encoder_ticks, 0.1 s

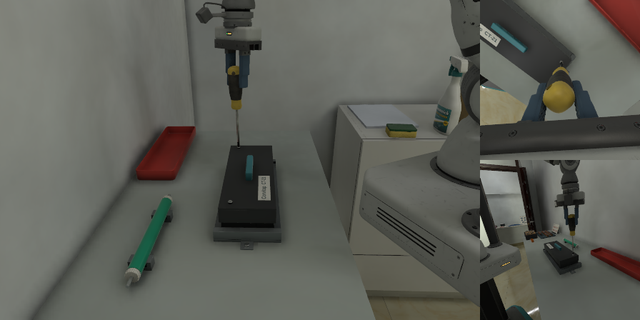R joints -41 21 100 4 59 111, 439 348 239, -4 5 -100, 95 32 -2, 33. Torso joints 549. Base. Camera -323 661 422, 84 -35 -43, -39 -92 -2
1581,2284,3188,2095,2718,3306,33,549,0,0,2048

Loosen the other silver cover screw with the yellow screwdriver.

1579,2296,3175,2090,2738,2987,24,549,0,0,2048
